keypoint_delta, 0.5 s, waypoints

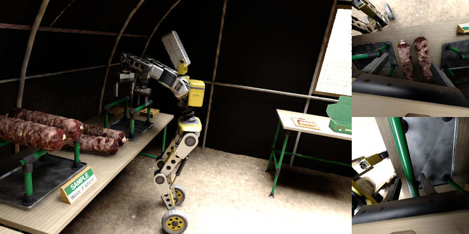R -199 505 1847, 0 100 0, -96 0 26, 49. L -272 354 1490, -1 100 1, -60 0 -80, 110. Base. Camera 732, 3 30 95, 99 -11 0

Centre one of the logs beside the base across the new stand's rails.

R471405643 L391639472510496485431500525 B500500500
